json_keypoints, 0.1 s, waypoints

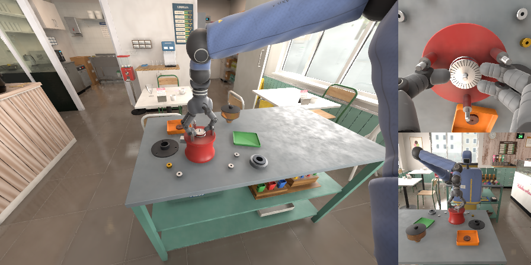R 667 -82 976, 0 0 -100, -21 98 0, 42, tips 0 -33 159, 15 32 161, -15 32 161. Camera 143 -15 1335, 82 -10 -57, -12 -99 0
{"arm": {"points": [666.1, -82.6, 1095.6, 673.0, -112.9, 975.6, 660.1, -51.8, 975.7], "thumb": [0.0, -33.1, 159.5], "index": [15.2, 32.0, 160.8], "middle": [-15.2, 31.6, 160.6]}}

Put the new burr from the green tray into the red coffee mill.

{"arm": {"points": [666.9, -82.6, 1096.1, 671.6, -105.6, 976.0, 661.3, -58.9, 976.2], "thumb": [0.0, -27.7, 157.0], "index": [15.2, 27.5, 159.3], "middle": [-15.2, 26.6, 158.5]}}
